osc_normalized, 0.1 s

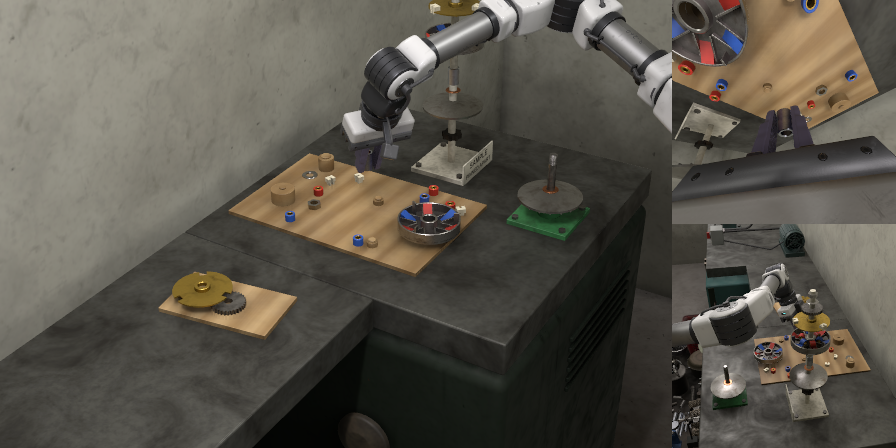R 802 -33 971, 26 -32 -91, 78 62 0, 20. Base. Camera 386 1549 1856, 25 -82 -52, -96 -27 -3

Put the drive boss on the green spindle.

[-0.138, -0.040, 0.037, -0.004, -0.014, -0.025, 0.72, 0.000, 0.000, 0.000]
